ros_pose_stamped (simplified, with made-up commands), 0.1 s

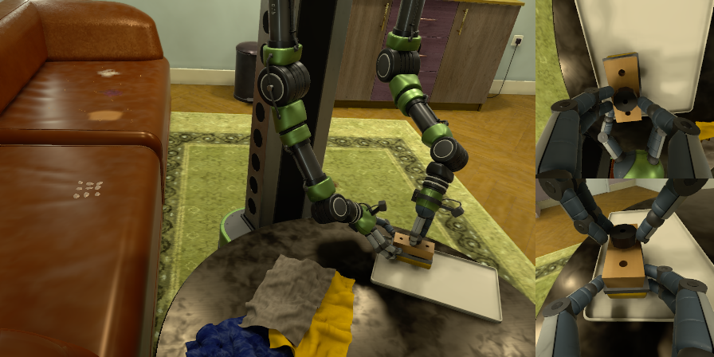R 384 61 513, 62 60 -50, 70 -72 0, 50, tips 0 -33 145, 12 31 146, -12 35 146. L 418 90 562, -1 1 -100, 47 -88 -1, 32, tips 0 26 145, 12 -23 146, -12 -23 146. Base. Camera 1006 -758 1284, -72 44 -53, 47 88 9
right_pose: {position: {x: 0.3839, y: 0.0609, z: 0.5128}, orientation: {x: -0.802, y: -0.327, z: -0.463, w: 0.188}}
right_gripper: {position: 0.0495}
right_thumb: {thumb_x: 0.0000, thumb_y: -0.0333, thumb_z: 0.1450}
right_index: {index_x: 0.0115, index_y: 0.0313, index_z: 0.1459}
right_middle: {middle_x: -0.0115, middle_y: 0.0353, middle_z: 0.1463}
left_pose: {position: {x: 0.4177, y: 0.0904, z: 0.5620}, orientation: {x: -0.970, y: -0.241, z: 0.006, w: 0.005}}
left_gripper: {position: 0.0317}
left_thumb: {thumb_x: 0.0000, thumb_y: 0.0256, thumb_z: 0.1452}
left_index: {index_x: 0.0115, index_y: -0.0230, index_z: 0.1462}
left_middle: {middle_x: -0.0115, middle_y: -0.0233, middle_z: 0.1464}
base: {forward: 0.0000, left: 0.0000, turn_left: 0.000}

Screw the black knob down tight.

right_pose: {position: {x: 0.3842, y: 0.0609, z: 0.5125}, orientation: {x: -0.802, y: -0.326, z: -0.463, w: 0.189}}
right_gripper: {position: 0.0347}
right_thumb: {thumb_x: 0.0000, thumb_y: -0.0211, thumb_z: 0.1427}
right_index: {index_x: 0.0115, index_y: 0.0235, index_z: 0.1444}
right_middle: {middle_x: -0.0115, middle_y: 0.0217, middle_z: 0.1437}
left_pose: {position: {x: 0.4183, y: 0.0892, z: 0.5627}, orientation: {x: -0.937, y: -0.350, z: 0.002, w: 0.004}}
left_gripper: {position: 0.0274}
left_thumb: {thumb_x: 0.0000, thumb_y: 0.0267, thumb_z: 0.1452}
left_index: {index_x: 0.0115, index_y: -0.0190, index_z: 0.1462}
left_middle: {middle_x: -0.0115, middle_y: -0.0195, middle_z: 0.1464}
base: {forward: 0.0001, left: -0.0001, turn_left: 0.000}
